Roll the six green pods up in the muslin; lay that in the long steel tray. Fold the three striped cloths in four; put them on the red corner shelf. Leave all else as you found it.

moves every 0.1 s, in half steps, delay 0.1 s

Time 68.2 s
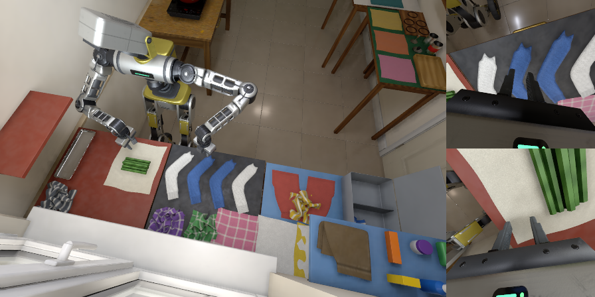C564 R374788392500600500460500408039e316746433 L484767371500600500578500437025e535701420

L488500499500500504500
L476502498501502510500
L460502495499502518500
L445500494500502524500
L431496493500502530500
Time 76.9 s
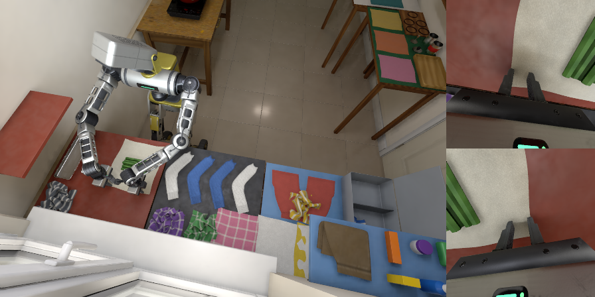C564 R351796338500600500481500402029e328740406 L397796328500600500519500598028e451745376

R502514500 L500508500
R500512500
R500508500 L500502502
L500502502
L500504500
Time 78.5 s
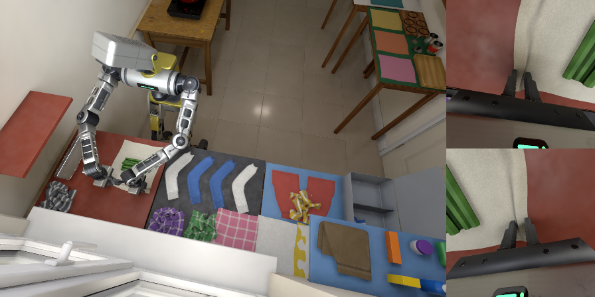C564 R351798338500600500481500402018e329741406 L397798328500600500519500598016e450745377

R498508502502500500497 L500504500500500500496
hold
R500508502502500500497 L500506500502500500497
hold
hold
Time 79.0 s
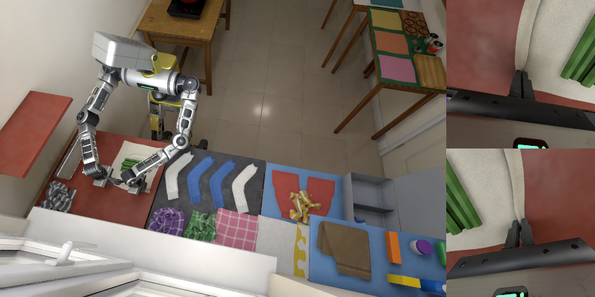C564 R351798338500600500481500402007e329741406 L396798329500600500519500598002e450745377

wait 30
L502508500
hold
L502506500
hold
hold
hold
hold
hold
hold
hold
hold
L500508500
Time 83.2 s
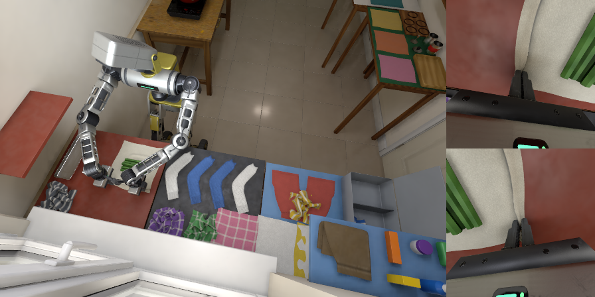C564 R351798338500600500481500402007e329741406 L396798329500600500519500598002e450745377

hold
L502506500
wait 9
R500502504498500500500 L502500502496500500500
R500492506494500500500 L502492506492500501500
R501480510490500503500 L503480510490500501500
R501472512488500503500 L503470514488500501500
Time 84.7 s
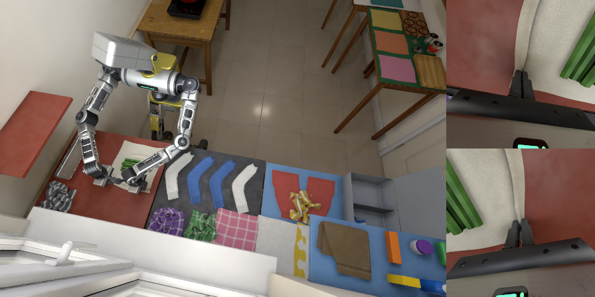C564 R352798338500600497481497402007e326741408 L397798329500600497519503598002e453747377

R501472514486500503500 L503470516488500503500
R503472516486500503500 L503472516488500503500
R503472518488500501500 L505474518488500503500
R503474520490500501500 L506474522488500503500
R504476522488500503500 L504474522488500503500
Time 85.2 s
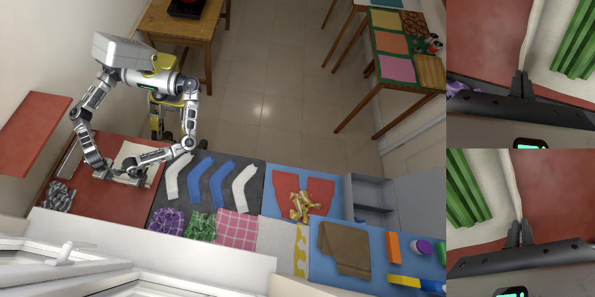C564 R352790343497599485481484403007e317741413 L398790334497599485519515597002e461748376

R504476522488500503500 L504476522488500501500
R504478524488500501500 L506478524488500501500
R504480526490500503500 L506480526488500503500
R506482528490500503500 L506482528490498503500
R506484528490500503500 L506484528490500501500
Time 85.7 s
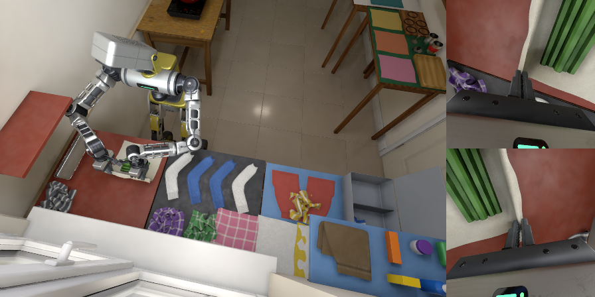C564 R353783349495596474482473405007e310741418 L399783340495596473518527594002e468749377

R504486528490500503500 L504484528490500501500
R504486528488500501500 L504486530490500503500
R506484530488500501500 L506486530488500503500
R506486530490500503500 L506486528488500501500
R504490522492500503500 L506490522492500501500
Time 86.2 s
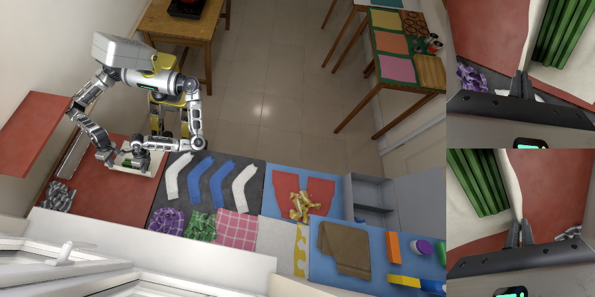C564 R355779357493593463482463409007e305741424 L400778348493593463517538591002e472751378

R503494514494500500500 L503494514494500500500
R500496506 L500496506
R500498502 L500498502
hold
hold
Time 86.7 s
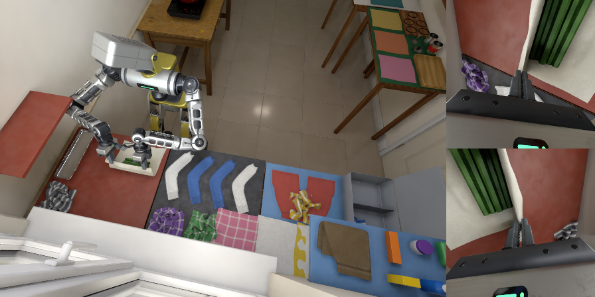C564 R355777361492591459482458411007e303741426 L401777352492591458517542589002e473751378

hold
R500494504498500502500 L500494504498500500500e506490496
R503490510496500502500 L503490510496500502500e510484493
R505494518494500502500 L503496518494500502500e514486495
R506502522492500503500 L504504524494500502500e512494499
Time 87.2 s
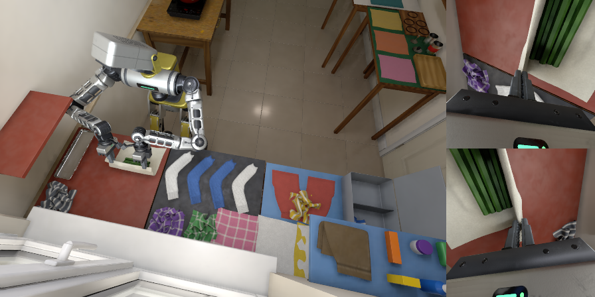C564 R356776362492590457483457411007e303741426 L401775353492590457517544588002e474749377

R504512524 L504512526494500500500
R504518526496500500500 L506518526496500500500
R506520524494500500500 L504520524496500500500
R506520522 L504520522496500500500
R503522520496500502500 L503522520496500500500
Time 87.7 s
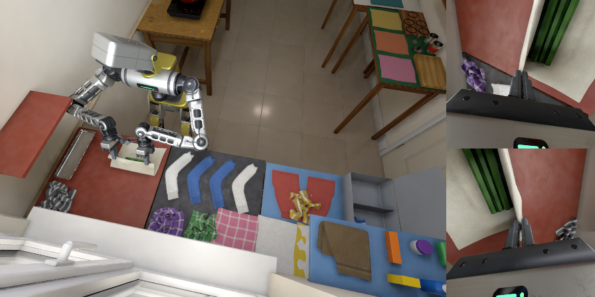C564 R357779368491587452484451414007e301743429 L403779359491587452516549586002e477750378

R503524520496500502500 L503524518496500502500
R503524520496500500500 L503524518496500502500
R503524518494500500500e493506515 L503524518494500500500
R503526516494500500500 L503526516494500500500
R503526516494500500500 L503526516494502500500
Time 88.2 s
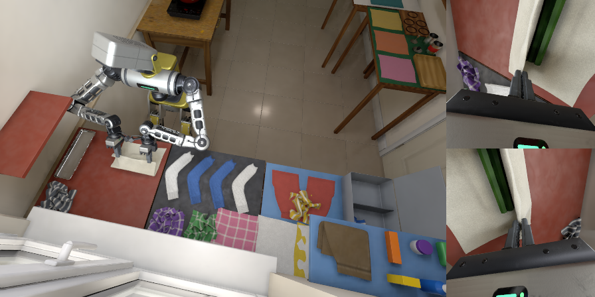C564 R358785373490585448484447417007e299746433 L404785365490585448516553584002e478754380

R503526516494500500500 L505526516494500500500
R503524514 L503526516496500500500
R503520512496500502500 L501520512496500500500
R501514508 L501514508
hold
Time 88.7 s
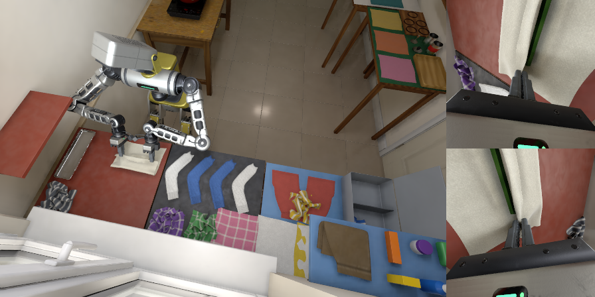C564 R359792377489582444485443419007e299750436 L404792369489582444516557581002e479758383

R500502502 L500502502
hold
hold
R500500500500500500505 L500500500500500502507
hold
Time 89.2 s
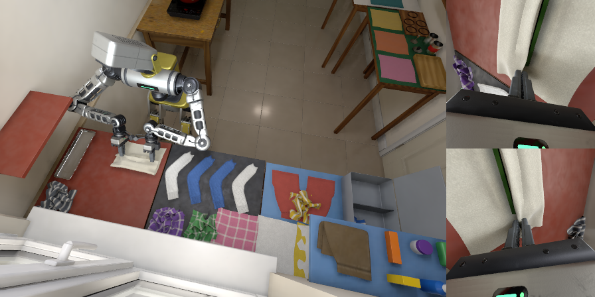C564 R359793378489582444485443419007e299750437 L404793369489582444516557581002e479759383

L502498500500500500505
hold
R500498502500500500503 L500498500
L500498502
R500498502 L500498502500500500503
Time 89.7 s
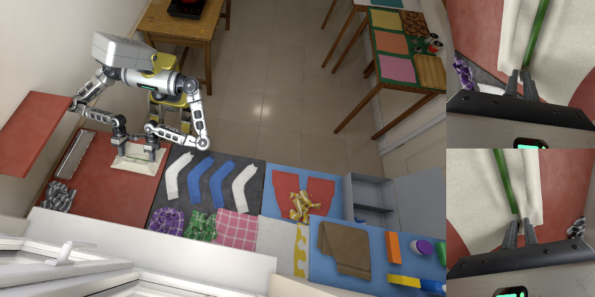C564 R359793378489582444485443419015e299750437 L405793369489582444515557581013e480759383

L500498502
R500498502500500500503
hold
R500496502500500500506 L500496502500500500505
R501490508 L501490508
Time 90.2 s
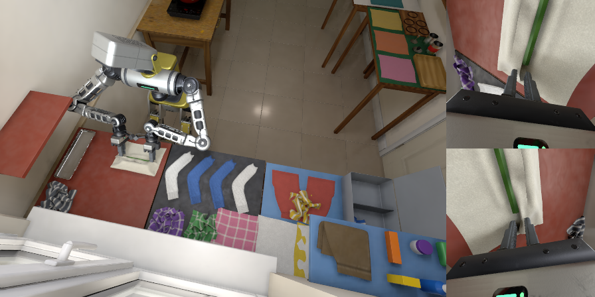C564 R359792379489582444485443419018e299750437 L405792370489582444515557581016e480759383

R503482514500500500514 L505482514500500500503
R513474511506500498500 L513474513504500500500
R520472505514500497519 L522472504510500497500
R531480484524500496500 L537480485520500495500
R540488467530500496520 L548490466526500494500
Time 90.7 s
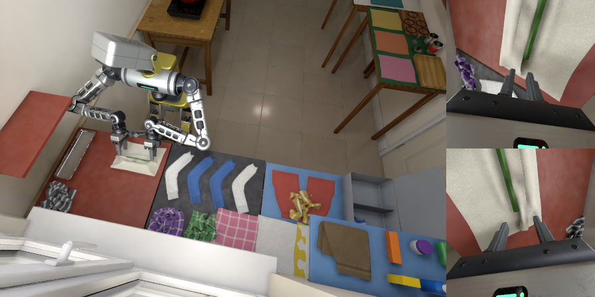C564 R362787381490585448484447417057e300749434 L407787372489584447516554583024e481757382

R543492461534500494500 L551494458530500496500
R543492461535500491519 L551494458530500496500
R541490461534500494500 L551492458528500494500
R541490463532500494508 L549492460528500494500
R534492471526500494500 L540494469522500496500
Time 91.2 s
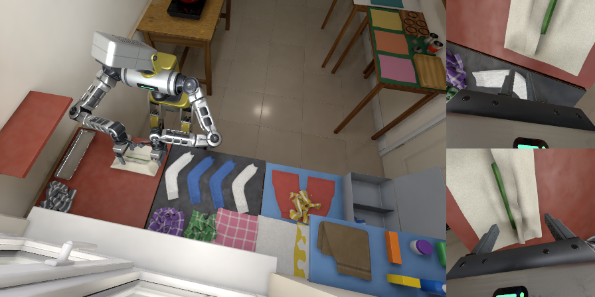C564 R373784371495597477482477404096e314746417 L421784362494596471518529594024e494750383

R523494480518500495500 L526496478514500497500
R511498489 L513498489
L504500498502500498500
hold
hold
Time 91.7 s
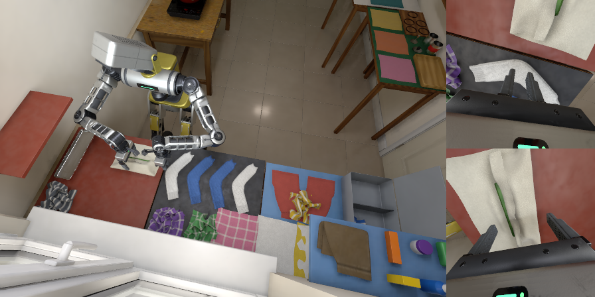C564 R379783366498600492481491402104e322744411 L428783357497599483519517597024e497747384

R495504486502500500500
R492510473504500500500
R491514459506500500500
R488516449508500499500
R486518447508500499500
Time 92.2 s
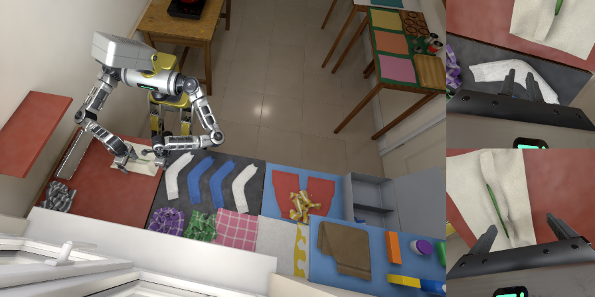C564 R377785360499600495481494402104e324744410 L428783357497599483519517597024e497747383

R488518453508500497500
R494516476
R500514500
R503510516
R503506520
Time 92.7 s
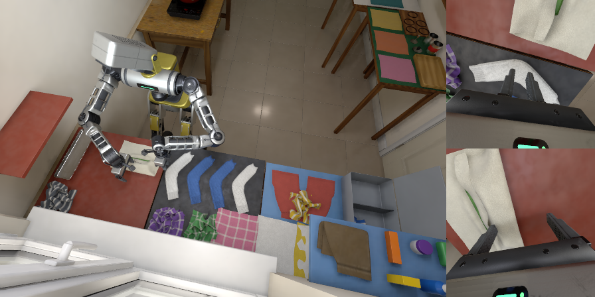C564 R375789352500600500481500402104e329743407 L428783357497599483519517597024e497747383

R504504522
R504504522
R506504522
R508506523
R506508524
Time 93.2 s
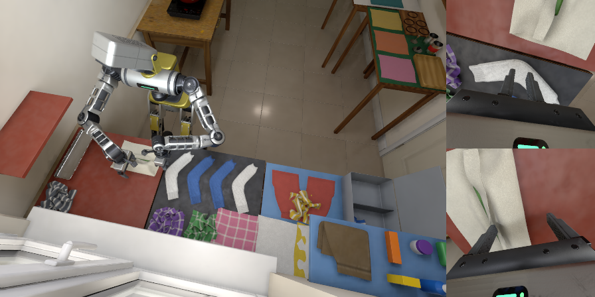C564 R376790358500600500481500402104e327746409 L428783357497599483519517597024e497747383

R506508522
R508510521
R509512519
R507510514
R505506510
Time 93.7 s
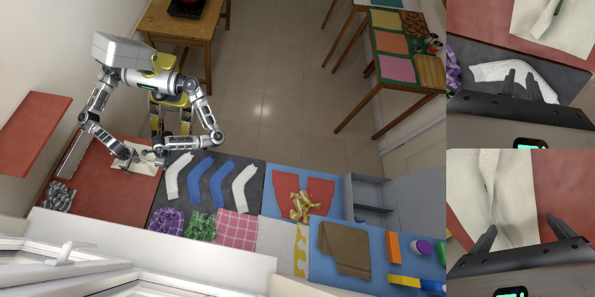C564 R378793364500600500481500402104e325749411 L428783357497599483519517597024e497747383

hold
hold
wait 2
R502508498
R504514498e502498498
R504516500
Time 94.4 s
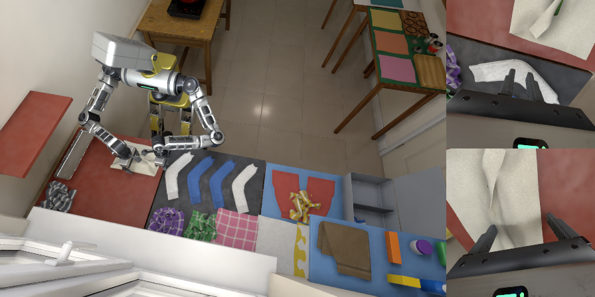C564 R379794365500600500481500402104e325749412 L428783357497599483519517597024e497747383

R502512498
R502508500
hold
hold
hold
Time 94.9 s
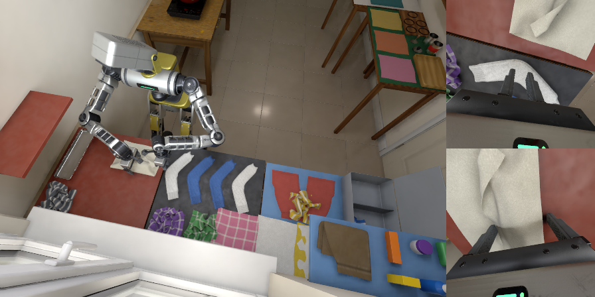C564 R380797365500600500481500402104e325750411 L428783357497599483519517597024e497747383

L484504497503500508496
L467510494505502518488
L451516492508504525500
L439518488508506529495
L435518489508506533500
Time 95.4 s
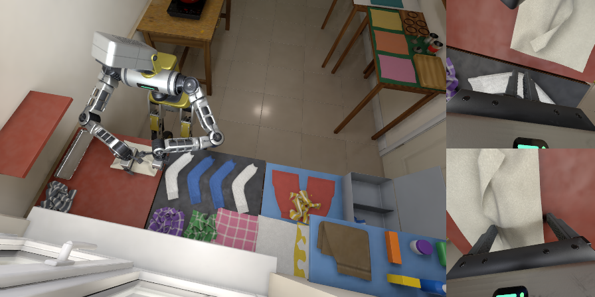C564 R380797365500600500481500402104e325750412 L419786355482598488518515597004e496750384

L437518491508504533495
L450520496506504524500
L464522501501502514500
L476524506497500508500
L487524511494500504500
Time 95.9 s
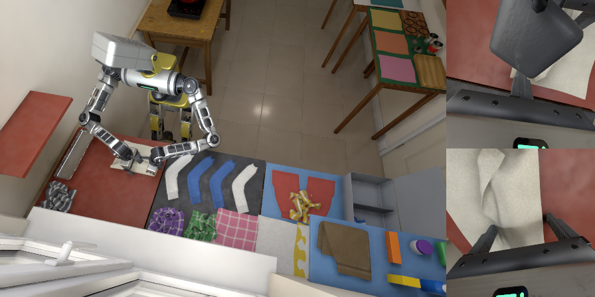C564 R380797365500600500481500402104e325750412 L405792354461592493518515597000e491756385

L495516520494500502500
L500508528494500500500
L504504532494500500500
L506502534494500500500
L506500534494500500500
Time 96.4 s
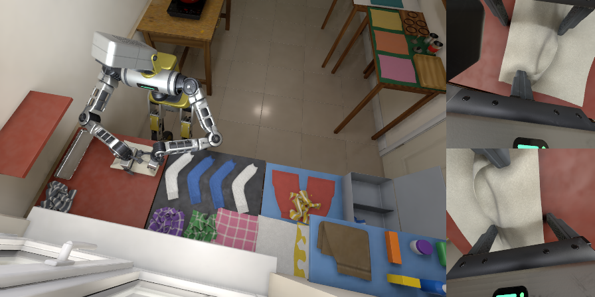C564 R380797365500600500481500402104e325750412 L405795361460591488518521596000e494759389

L504500534494500502500
L506500534494500502500
L508500531
L506502534
L508502533500500500510
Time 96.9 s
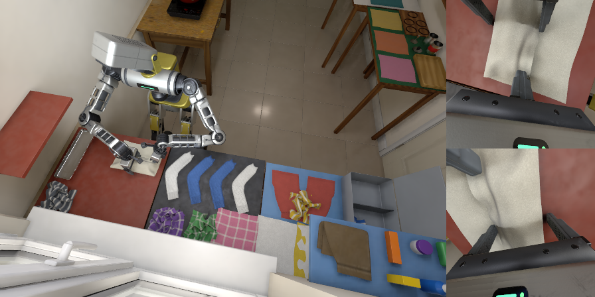C564 R380797365500600500481500402104e325750412 L407795370458589484518525595000e498761392

L516498529498500500508
L526494520500500500515
L544484501
L559478480500502500531
L566474471
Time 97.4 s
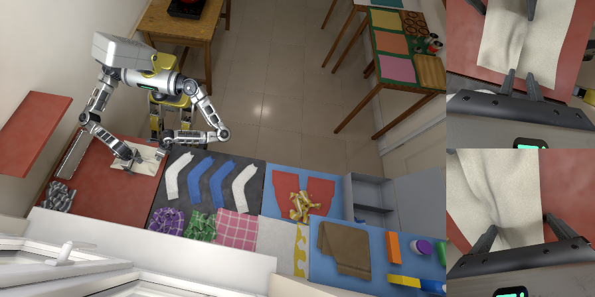C564 R380797365500600500481500402104e325750412 L415792374458589484518526595039e506759396

L564474471500500500508
L550480476
L533488484
L516494493
L506498498
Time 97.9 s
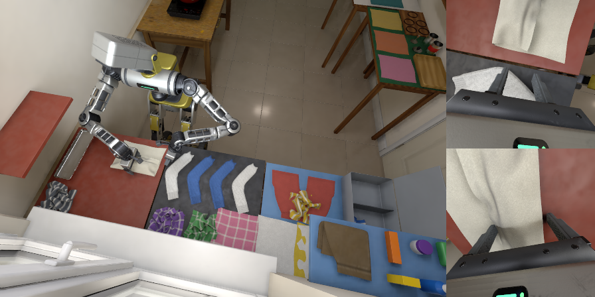C564 R380797365500600500481500402104e325750412 L428787368458589484518526595050e518749401

hold
hold
R500500498500500500495
hold
R500500500500500500495
R500500500500500500495
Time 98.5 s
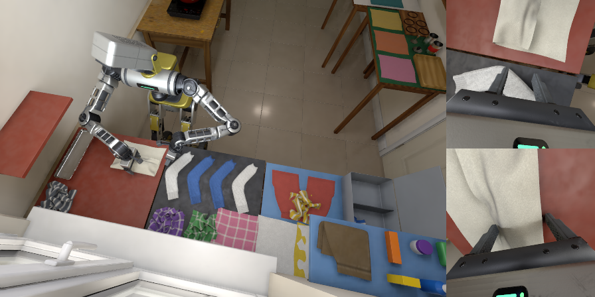C564 R380797364500600500481500402099e325750411 L429787368458589484518526595050e519749402

R500500500500500500494
hold
R500500500500500500495
R500500498
R500500494500500500495
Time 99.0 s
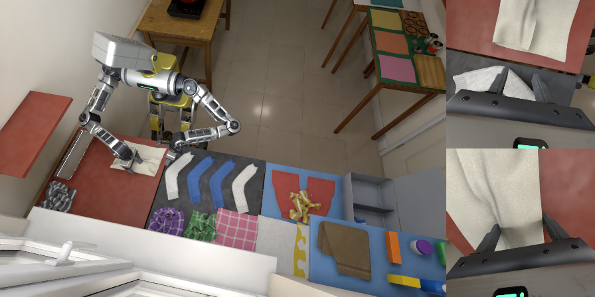C564 R380797364500600500481500402086e325750411 L428787368458589484518526595050e518749401

R499500492
R498500494500500500495
R498500494
R497500492500500500495
R499500492
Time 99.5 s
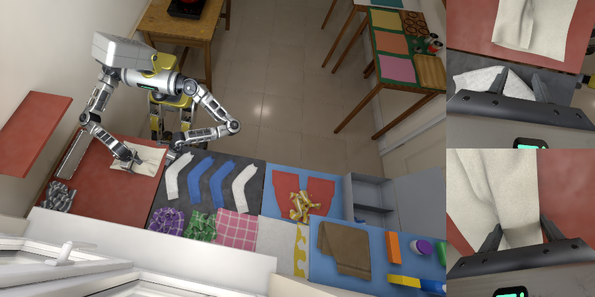C564 R379797363500600500481500402076e326749411 L428787368458589484518526595050e518749401

R499500492500500500495
R500498494
R498498494500500500495
R498500494
R499500492500500500495
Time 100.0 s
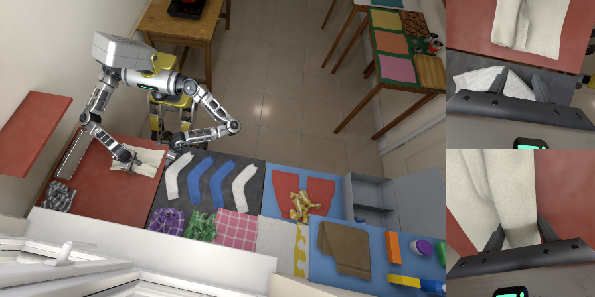C564 R379797361500600500481500402063e327749410 L428787368458589484518526595050e518749401

R499500492
R500500494
R500498494
R500498494500500500495
R500500496
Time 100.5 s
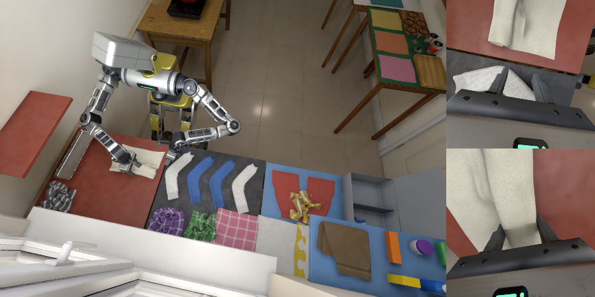C564 R379797359500600500481500402062e328748410 L428787368458589484518526595050e518749401

R498500500500500500495
hold
R500500500500500500495
hold
R500502500500500500495
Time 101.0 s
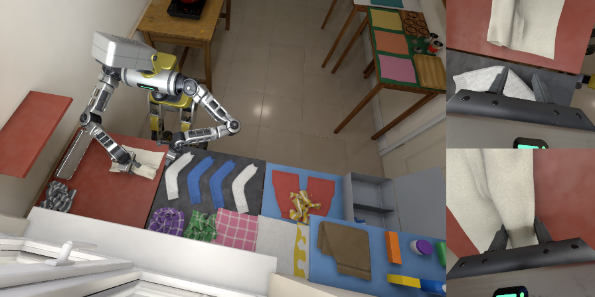C564 R378797359500600500482500402049e328748410 L428787368458589484518526595050e518749401

hold
R500502502500500500495
hold
hold
hold
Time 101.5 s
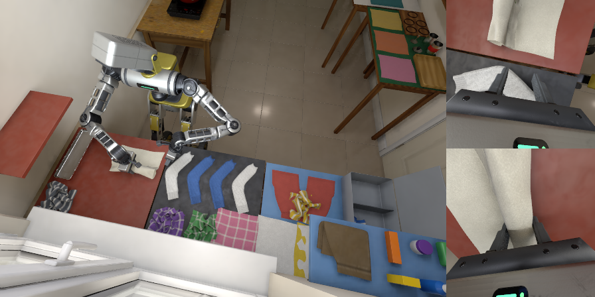C564 R379797359500600500482500402045e328748410 L428787368458589484518526595050e518749401

hold
hold
hold
hold
hold
hold
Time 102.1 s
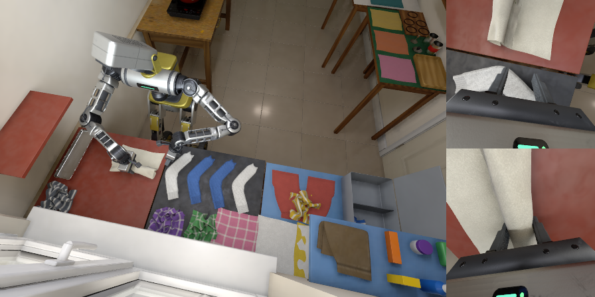C564 R379797359500600500482500402045e328748410 L428787368458589484518526595050e518749401

hold
hold
hold
hold
hold
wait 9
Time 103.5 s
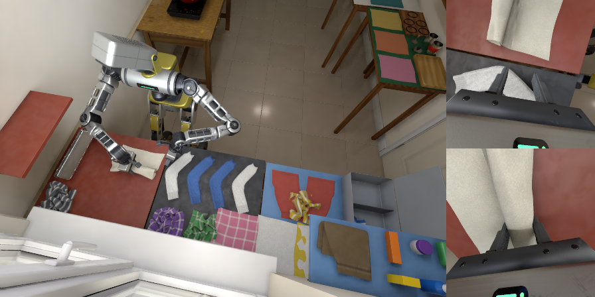C564 R379797359500600500482500402045e328748410 L428787368458589484518526595050e518749401

hold
hold
hold
hold
hold
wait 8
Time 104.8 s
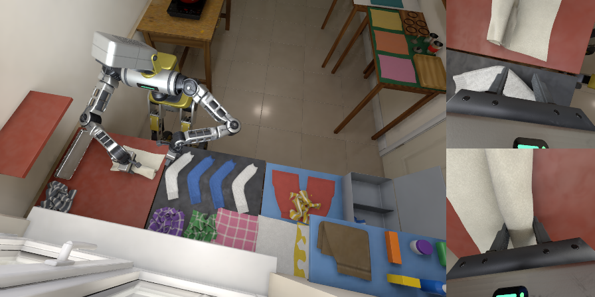C564 R379797359500600500482500402045e328748410 L428787368458589484518526595050e518749401

hold
hold
hold
hold
hold
hold
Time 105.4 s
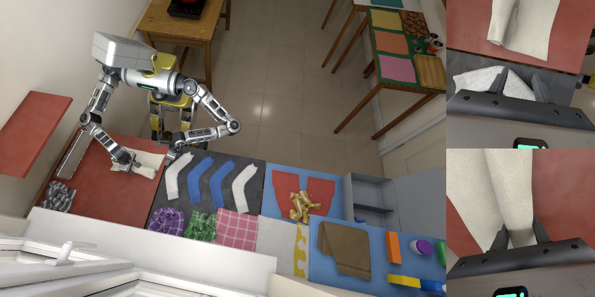C564 R379797359500600500482500402045e328748410 L429787368458589484518526595050e518749401

hold
hold
hold
hold
hold
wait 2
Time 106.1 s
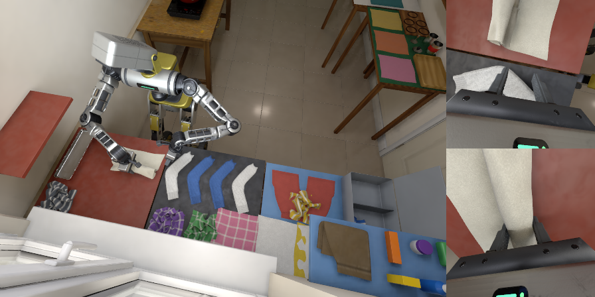C564 R379797359500600500482500402045e328748410 L429787368458589484518526595050e518749401

hold
hold
hold
hold
hold
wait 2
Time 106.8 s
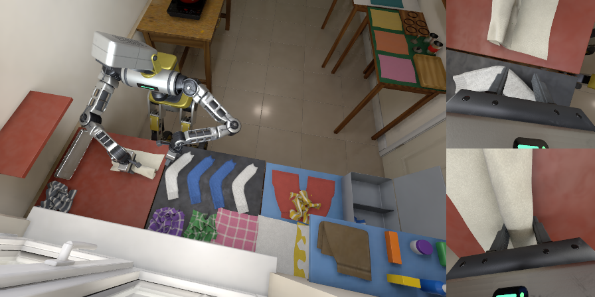C564 R379797359500600500482500402045e328748410 L429787368458589484518526595050e518749401

hold
hold
hold
hold
hold
hold
